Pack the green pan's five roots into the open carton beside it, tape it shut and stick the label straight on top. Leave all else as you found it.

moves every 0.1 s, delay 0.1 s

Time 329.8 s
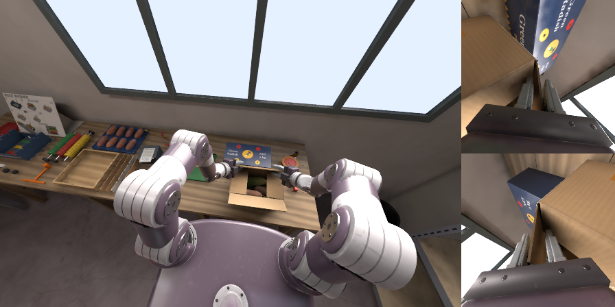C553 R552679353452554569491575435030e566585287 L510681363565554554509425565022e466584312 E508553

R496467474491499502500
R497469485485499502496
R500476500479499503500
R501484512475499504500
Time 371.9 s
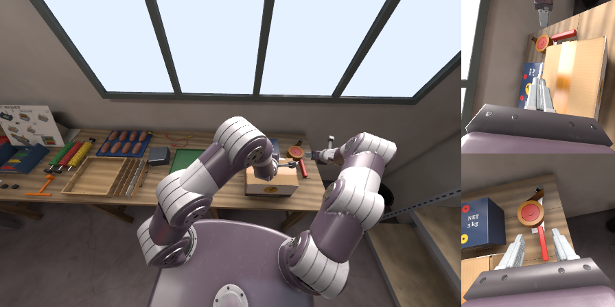C553 R614685381504578562600500494055e587585309 L551658356544561566497575433000e498563298 E508553

L497499500
L497499500
hold
hold
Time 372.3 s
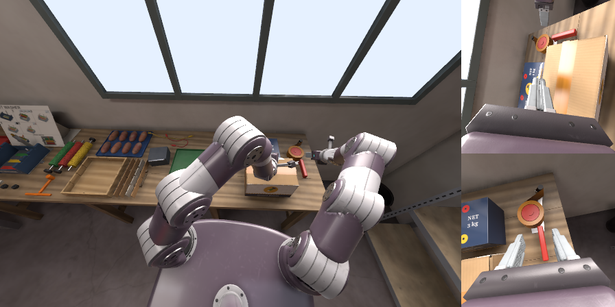C553 R614685381504578562600500494055e587585309 L551658357544561566497575433000e498563298 E508553

hold
L499508500
L499517501500499500500
L499520501
L499519500500499500500
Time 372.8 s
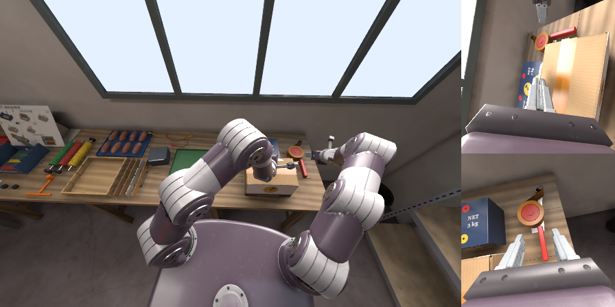C553 R614685381504578562600500494055e587585309 L551663357544561566498574433000e500565299 E508553

L499515498
L499514493
L498515488
L498517485
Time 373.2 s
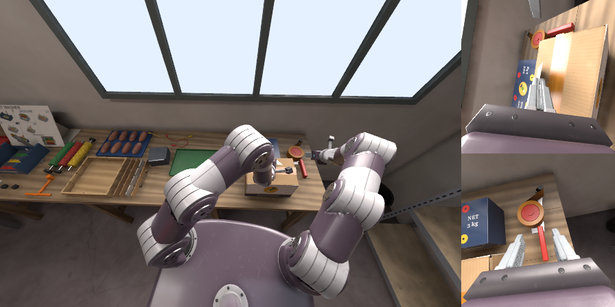C553 R614685381504578562600500494055e587585309 L551670356543561567498575433000e503571301 E508553

L499518485
L498519487
L498518489
L499514492500500500515
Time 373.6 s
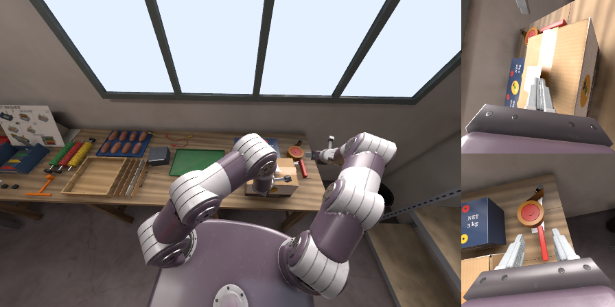C553 R614685381504578562600500494055e587585309 L551678350543561567498575433000e507577300 E508553

L498508495
hold
hold
hold
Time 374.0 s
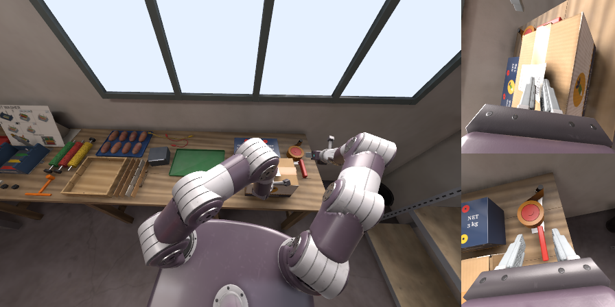C553 R614685381504578562600500494055e587585309 L550682349543561567498575433015e509580299 E508553

hold
L500498498
L499492491
L499486484501501500500
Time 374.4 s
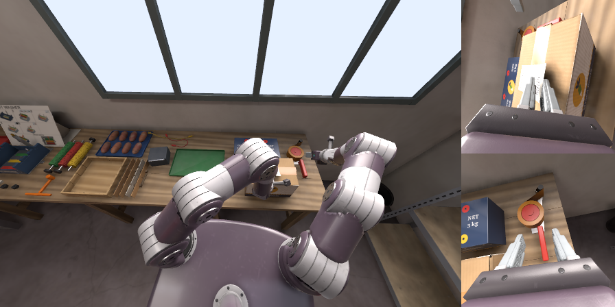C553 R614685381504578562600500494055e587585309 L551681348543561567498574433015e509580299 E508553

L499482484503506503500
L499482489506511507500
L500484495509516510500
L501486500512521512500
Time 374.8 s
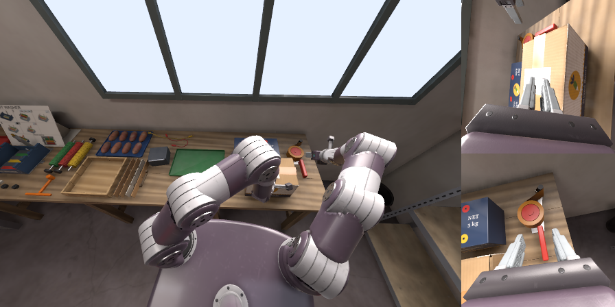C553 R614685381504578562600500494055e587585309 L551674343547560565485578439015e508574296 E508553

L501489503513522513500
L501491503513522513500
L501493502513522513500
L501494502514521513500
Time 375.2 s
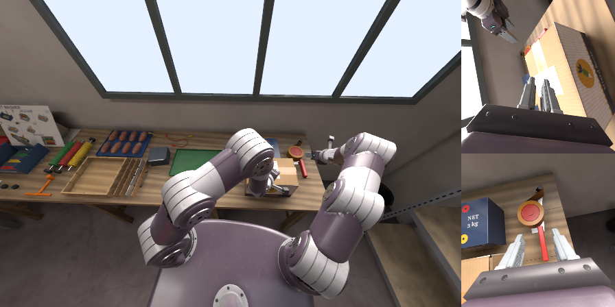C553 R614685381504578562600500494055e587585309 L552670344555558560454581464015e504571297 E508553

L500495502515521512500
L500496502515521512500
L500497502515521512500
L501497502515521512500
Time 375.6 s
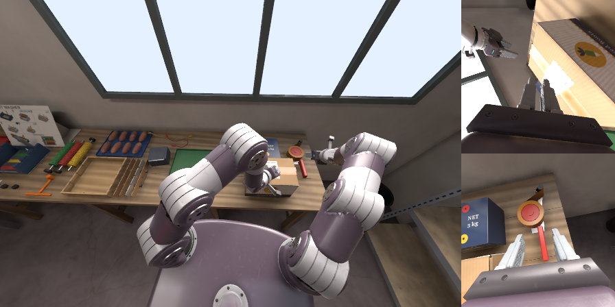C553 R614685381504578562600500494055e587585309 L552669345563556554433575499015e501570301 E508553

L500498502516521512500
L500498501516520512500
L500498501516520511500
L500497502516521511500
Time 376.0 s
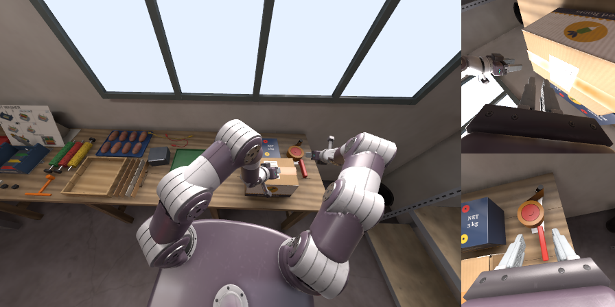C553 R614685381504578562600500494055e587585309 L553668346568556548427557537015e498570304 E508553

L500498502516520511500
L500498502517520510500
L500498501517520510500
L500498501517520510500
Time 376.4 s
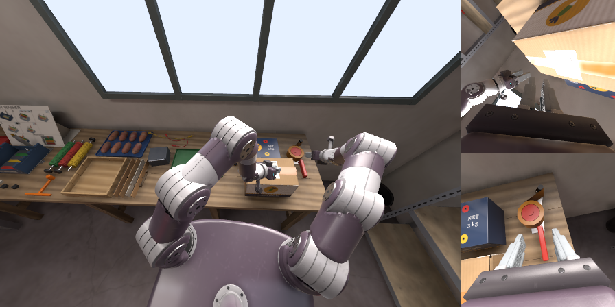C553 R614685381504578562600500494055e587585309 L553668347572556540436532570015e495570307 E508553

L500498502518520509500
L499499502518520509500
L499499502518520509500
L500499501518520509500
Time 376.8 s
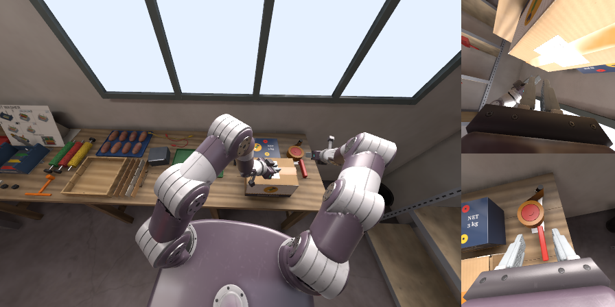C553 R614685381504578562600500494055e587585309 L554667348575557534457503590015e493570310 E508553

L499499501518521508500
L499500502518521508500
L499500502518520507500
L499500501519520507500
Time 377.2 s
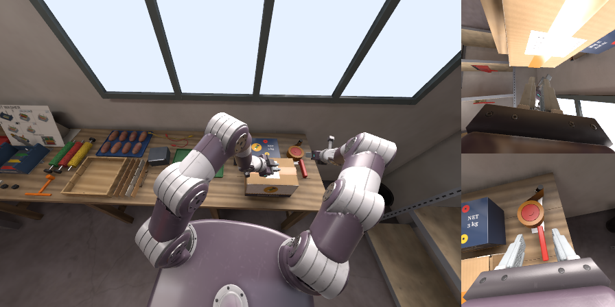C553 R614685381504578562600500494055e587585309 L554668349577559526488474596015e491571312 E508553

L499500501519520507500
L500501501519520507500
L500501502519520506500
L499501502519520506500
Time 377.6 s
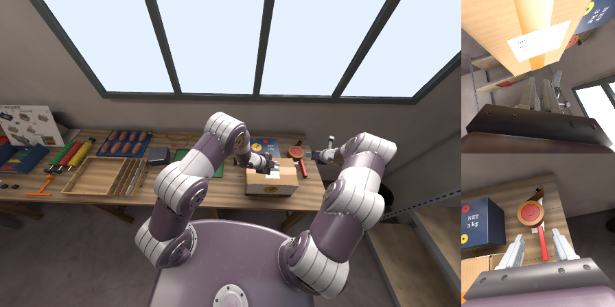C553 R614685381504578562600500494055e587585309 L554668350577560520519448584015e490572314 E508553

L499500501519520505500
L499501501519520505500
L499501501520521505500
L499501502520520505500
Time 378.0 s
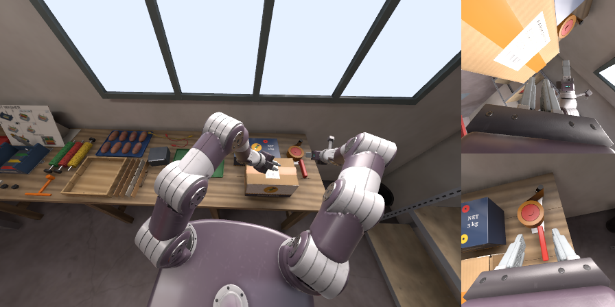C553 R614685381504578562600500494055e587585309 L554669351578562514545431556015e489573315 E508553

L499502502519520505500
L499502502519520504500
L498502502519520504500
L498502501519521504500
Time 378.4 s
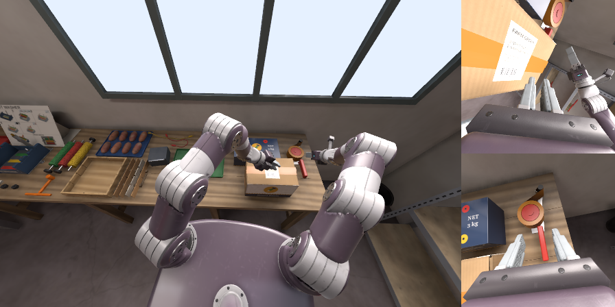C553 R614685381504578562600500494055e587585309 L554670353577564509562423518015e488575317 E508553

L499502501519521504500
L499502501519520503500
L499502502519520503500
L499502502520521503500
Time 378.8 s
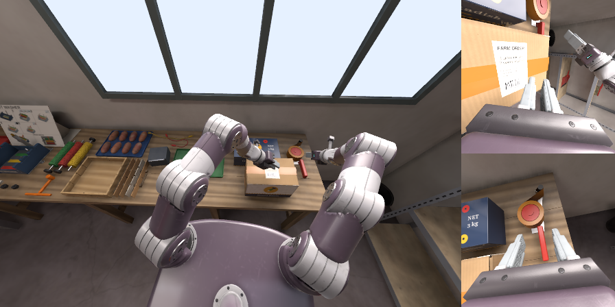C553 R614685381504578562600500494055e587585309 L554672353575566504565428477015e488577318 E508553

L499502502520521503500
L498503502519520503500
L498503502519520504500
L498503502519521503500
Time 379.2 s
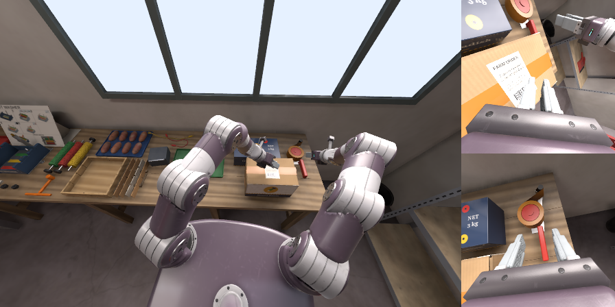C553 R614685381504578562600500494055e587585309 L554673355572569501555444438015e488578319 E508553

L499503501518521503500
L498503502519521503500
L498502502519521503500
Re500501500 L498503502518521503500e503502504
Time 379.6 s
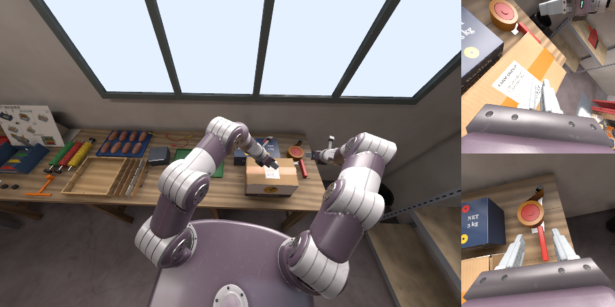C553 R614685381504578562600500494055e587585309 L554675356568573499533468411015e489580319 E508553

L499503502518521503500
L499503502517519502500
L499501501511512501500
hold
